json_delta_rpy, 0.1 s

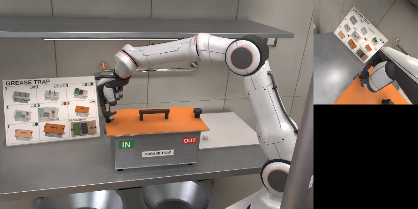R 719 237 220, 0 1 -100, 100 -6 0, 16, tips 16 41 176, 22 92 178, 9 64 89, -15 60 80, -31 59 72. Base. Camera -352 786 761, 74 -55 -38, -58 -81 5

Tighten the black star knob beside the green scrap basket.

{"arm": {"grip": 0.01, "thumb": {"thumb_x": -9.0, "thumb_y": -15.0, "thumb_z": 4.0}, "index": {"index_x": -2.0, "index_y": 14.0, "index_z": 4.0}}}
